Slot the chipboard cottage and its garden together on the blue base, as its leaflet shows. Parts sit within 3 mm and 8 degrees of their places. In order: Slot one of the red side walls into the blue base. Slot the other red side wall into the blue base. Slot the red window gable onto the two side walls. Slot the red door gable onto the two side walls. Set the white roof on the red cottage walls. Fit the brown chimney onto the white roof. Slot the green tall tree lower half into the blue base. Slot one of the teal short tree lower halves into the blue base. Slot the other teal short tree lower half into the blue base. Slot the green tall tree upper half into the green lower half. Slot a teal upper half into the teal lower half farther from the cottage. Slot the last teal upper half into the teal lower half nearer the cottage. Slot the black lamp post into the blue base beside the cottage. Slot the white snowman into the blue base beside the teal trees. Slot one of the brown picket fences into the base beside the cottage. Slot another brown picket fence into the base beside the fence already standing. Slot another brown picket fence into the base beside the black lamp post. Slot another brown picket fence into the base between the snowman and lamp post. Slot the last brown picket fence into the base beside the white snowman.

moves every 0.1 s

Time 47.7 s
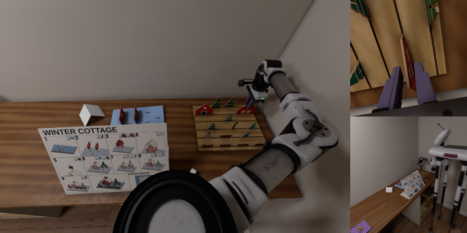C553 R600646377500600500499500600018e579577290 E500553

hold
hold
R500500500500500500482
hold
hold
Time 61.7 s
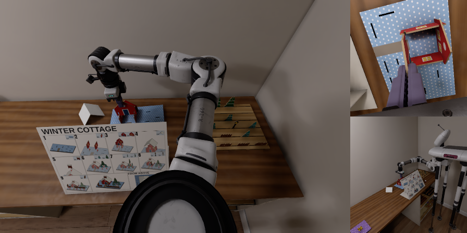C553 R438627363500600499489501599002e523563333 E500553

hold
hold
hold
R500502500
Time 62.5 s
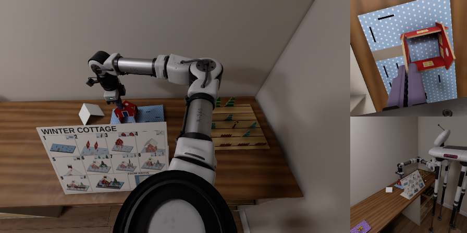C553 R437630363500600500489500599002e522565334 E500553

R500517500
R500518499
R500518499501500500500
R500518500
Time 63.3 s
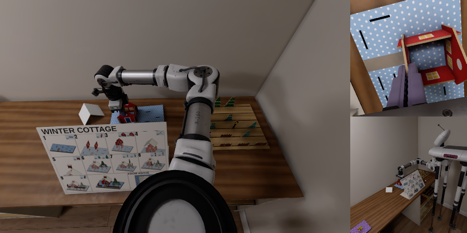C553 R437643363500600501489499599002e522571334 E500553

hold
R500501500500500500516
R500500500
hold
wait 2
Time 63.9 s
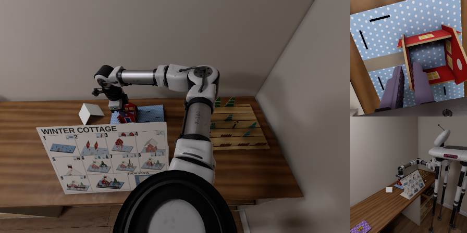C553 R437643363500600501489499599018e522571334 E500553

hold
hold
hold
hold
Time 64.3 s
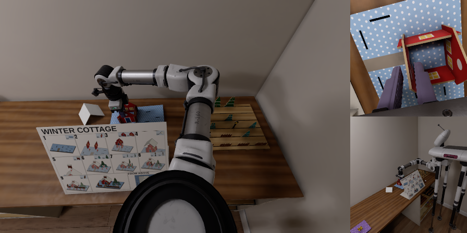C553 R437643363500600501489499599018e522571334 E500553

R500486500
R500473500
R500465500
R500469500
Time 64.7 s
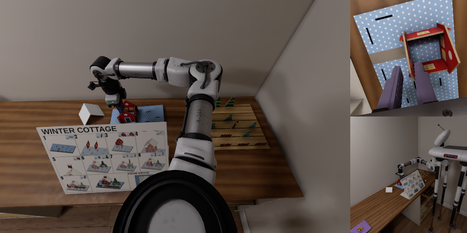C553 R437632363500600502489498599018e522566334 E500553

R500480501
hold
R500499500
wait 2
B498504500
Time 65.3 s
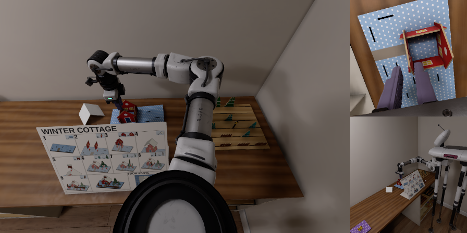C553 R437629363500600501489499599018e523563334 E500553

B496512501
B493521502
B490528503
B487534504
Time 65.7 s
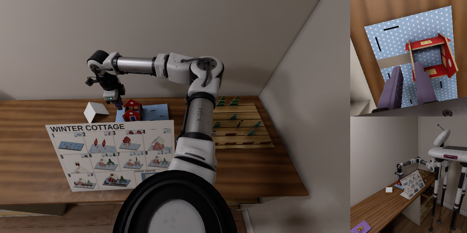C553 R437629363500600501489499599018e521563333 E500553

B486538504
B486540504
B486539504
B486537504
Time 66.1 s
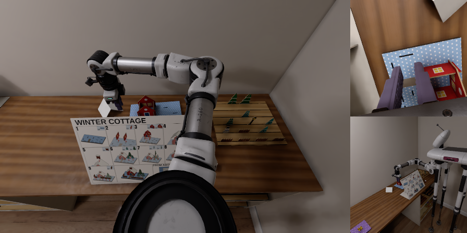C553 R437629363500600501489499599018e523563334 E500553

B488532503
B490527503
B493519502
B496511501
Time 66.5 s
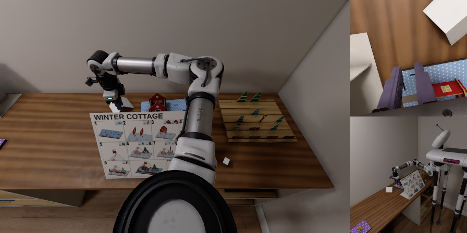C553 R438629363500600501489499599018e523563334 E500553

R501500500
hold
hold
hold
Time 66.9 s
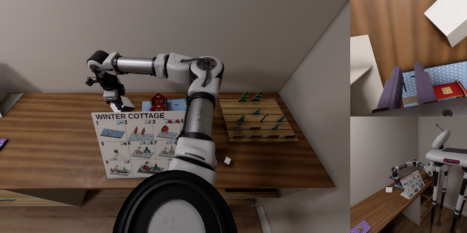C553 R437629363500600501489499599018e522563334 E500553

hold
hold
hold
R498495503500498500500
R495491508500496500540
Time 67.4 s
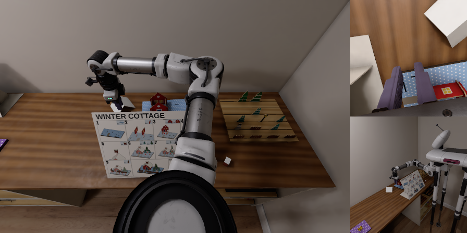C553 R437629363500600501489499599018e522563334 E500553

R489496517500491500540
R484505526499486500540
R480512531499483500540
R480515532500482500540
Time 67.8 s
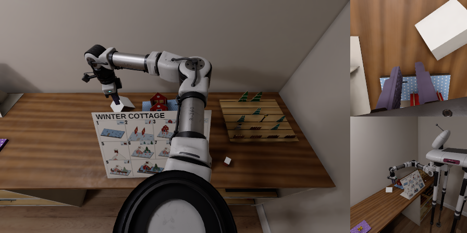C553 R431629373499600500471500596027e513565336 E500553

R480517532500482500540
R480517531500483500540
R482518528500485500540
R486518523501487500539
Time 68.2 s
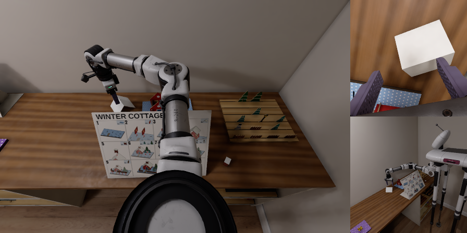C553 R423636385500600499449500586085e499571337 E500553

R490516517501491500500
R494513510501495500500
R497508505500498500500
R499503502500499500500
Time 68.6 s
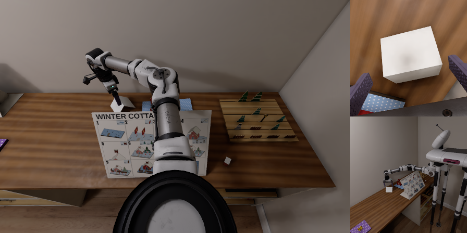C553 R421641390500600500442500581110e492574336 E500553

hold
hold
R507507505
R512515510
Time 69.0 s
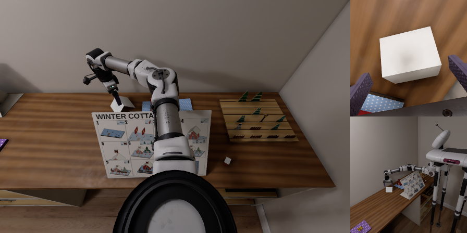C553 R421642391500600500441500581110e492575337 E500553

R511518508
R504516503
R500517500
R500519500
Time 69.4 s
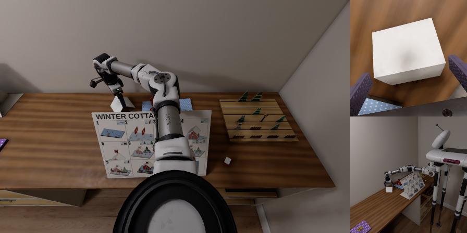C553 R424649393500600500441500581110e493578336 E500553

R500515500
R500508500
R499503500
hold
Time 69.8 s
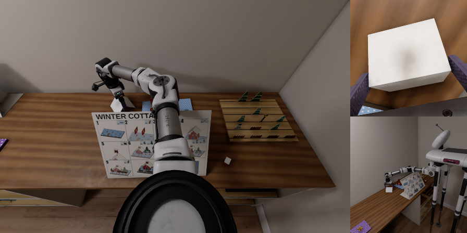C553 R424653393500600500441500581110e492581336 E500553

hold
R500500500500500500489
hold
hold
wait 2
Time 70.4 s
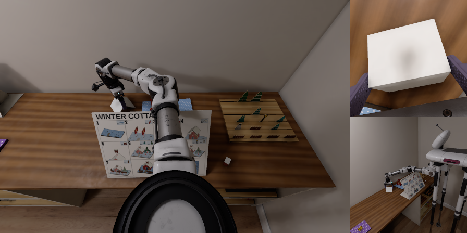C553 R424653393500600500441500581103e492581336 E500553

hold
hold
hold
R501490500
R503478500
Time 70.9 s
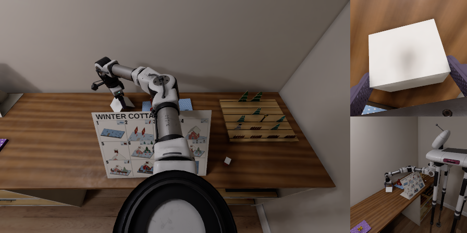C553 R424651393500600500441500581101e492580336 E500553

R512466499500503500500
R523461497500507500500
R534462496500510500500
R540465495500511500500
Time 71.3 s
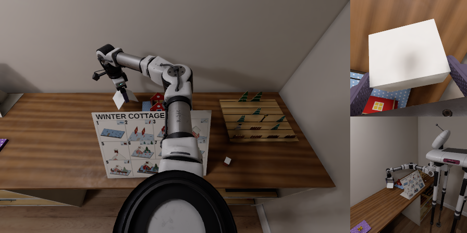C553 R434636392500600500450500587101e503572337 E500553

R544469495500512500500
R546472495500513500500
R547475494499514500500
R547476494499514500500
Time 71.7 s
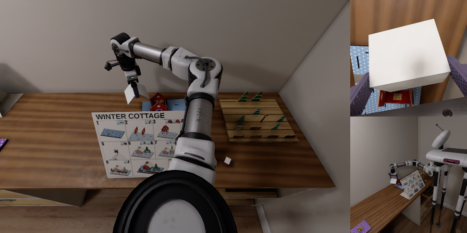C553 R453625389500600500467500594101e522564334 E500553

R549481494500514500500
R550486493500514500500
R546498494499513500500
R539510495499511499500
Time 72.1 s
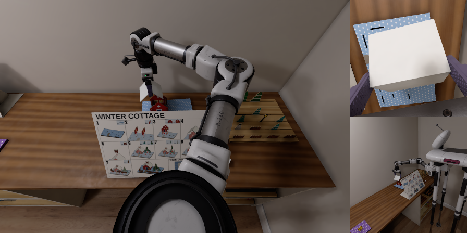C553 R473621387499600500486500599101e539560327 E500553

R526523497499508499500
R515529498500505500500
R506527499500502500500
R502520499
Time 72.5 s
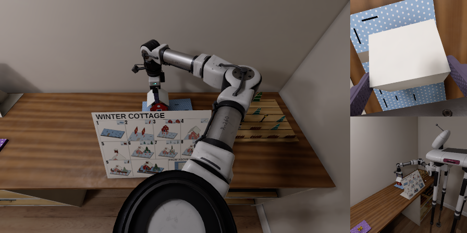C553 R479631386500600500492500600101e545565325 E500553

R500510500
hold
hold
hold
R500503501
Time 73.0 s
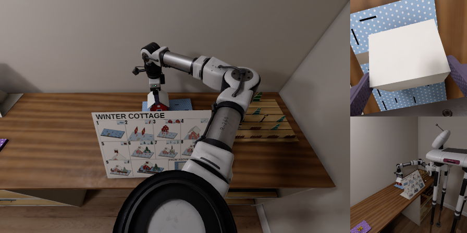C553 R479633386500600500492500600101e545566325 E500553

R499507501
R499511500
R500511500
R500511500
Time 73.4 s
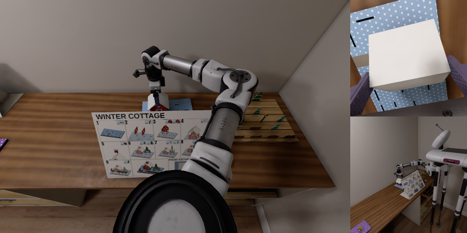C553 R479637386500600500492500600101e544568325 E500553

R500509500
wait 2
R500501500
hold
R500501500500500501508
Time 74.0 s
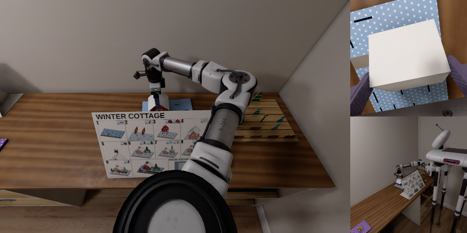C553 R479639386500600500492500600101e544569326 E500553

hold
R500500500
R499499500
hold
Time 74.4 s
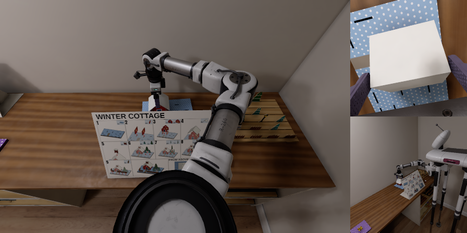C553 R479639386499600500492500600109e545569325 E500553

hold
hold
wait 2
R501488500
R502476499
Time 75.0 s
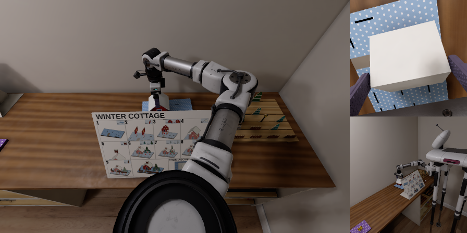C553 R479639386499600500492500600110e545568325 E500553

R512470496500498500500
R524471492500496500460
R538475487500494500460e530489479
R546479483500493500460e537493472
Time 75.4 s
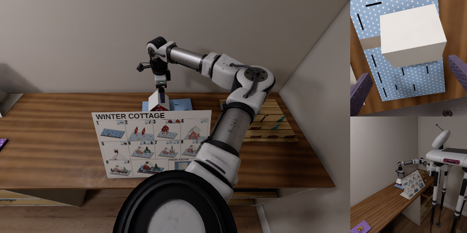C553 R488626383499600500487500599110e552562320 E500553

R551484480500492500500
R552486478500491500500
R551488476500490500460
R550489475499490499460
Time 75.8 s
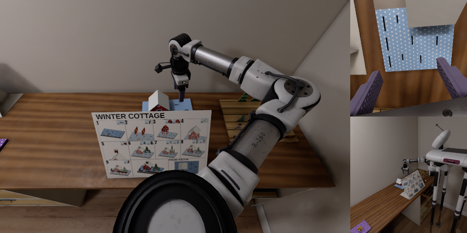C553 R509620373499600501474499597071e568560305 E500553

R549490473499490499473
R548490471499490500500
R547490468500489500500
R546490466500488500500
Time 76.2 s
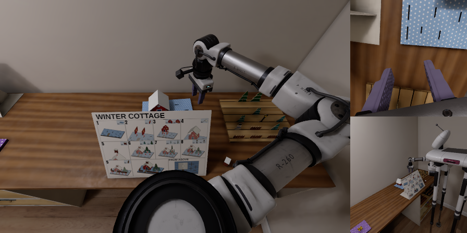C553 R529615361499600500460499592044e580558287 E500553

R543491463500488500500
R540491461499487500500
R537491458499487500500
R534492455499486499500
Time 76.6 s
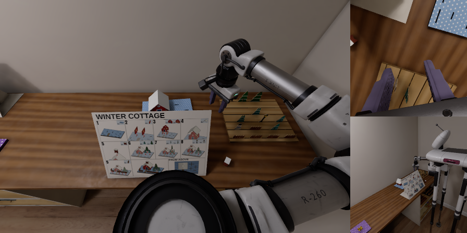C553 R546611345499600500444499583044e588558265 E500553

R529496451500486499500
R524500449500486500500
R518508447499486500500
R512517448499486500500
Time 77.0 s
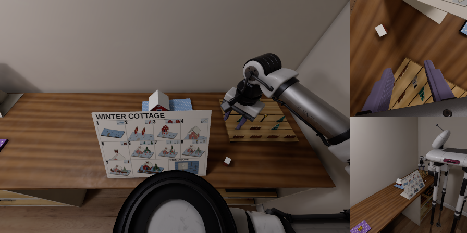C553 R555611326500600501430499571044e590561240 E500553

R506529454499488500500
R502538462500490500500
R500547474500493500500
R499551484500496500500
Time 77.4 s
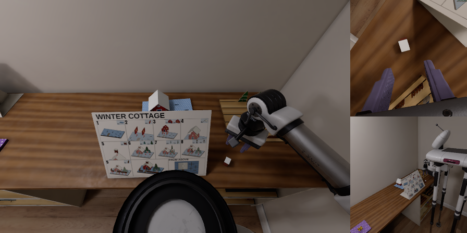C553 R557627307500600501419500558044e588571222 E500553

R499549492499498500500
R499542497e499522498
R500532500e499520501
R500523500e499514501
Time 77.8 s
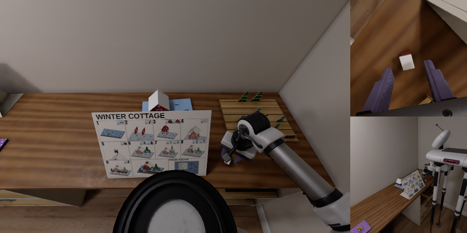C553 R557644305500600500417500556044e587580221 E500553

R500513500
hold
hold
hold
hold
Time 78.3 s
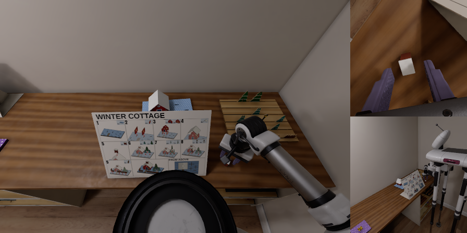C553 R557648305500600500418500557044e587582221 E500553

R504507503500499500500
R508514505500498500500
R507517504
R503515501
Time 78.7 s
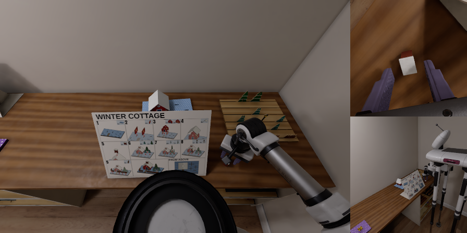C553 R559652306500600500416500555044e587584222 E500553

R500515500
R500515500
R500512500
R500507500
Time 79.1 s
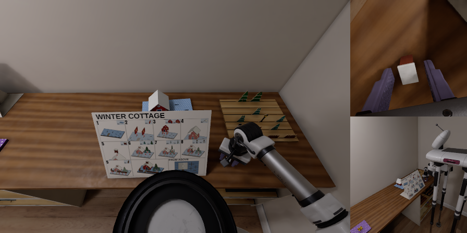C553 R559658306500600500417500555044e587586222 E500553

hold
hold
R500500500500500500473
hold
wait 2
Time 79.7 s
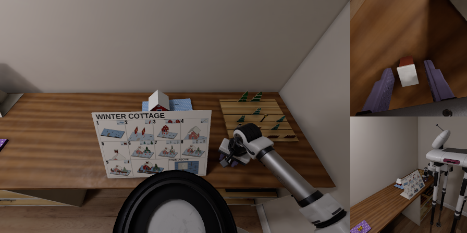C553 R559659306500600500416500555040e587586222 E500553

hold
hold
hold
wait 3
R500489500
